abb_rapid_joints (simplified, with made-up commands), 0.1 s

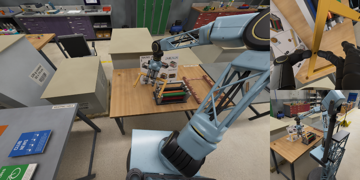R joints 42 33 63 110 -32 61 -121, 632 72 190, -4 1 -100, -92 38 4, 15, tips 0 -22 157, 30 95 176, 0 17 163, -30 94 176. Torso joints 484. Base. Head 3 52. Camera 15 208 769, 62 3 -79, 5 -100 0
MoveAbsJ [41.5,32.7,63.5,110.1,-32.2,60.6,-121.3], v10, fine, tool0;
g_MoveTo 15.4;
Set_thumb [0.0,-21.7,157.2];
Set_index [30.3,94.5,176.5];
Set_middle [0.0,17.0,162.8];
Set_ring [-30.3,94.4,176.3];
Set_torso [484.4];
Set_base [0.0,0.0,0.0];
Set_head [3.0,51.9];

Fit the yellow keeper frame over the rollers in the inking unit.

MoveAbsJ [46.9,34.3,65.3,109.8,-34.9,62.7,-134.0], v300, fine, tool0;
g_MoveTo 0.6;
Set_thumb [0.0,-13.7,154.0];
Set_index [30.3,94.7,176.3];
Set_middle [0.0,-5.0,145.1];
Set_ring [-30.3,94.7,176.4];
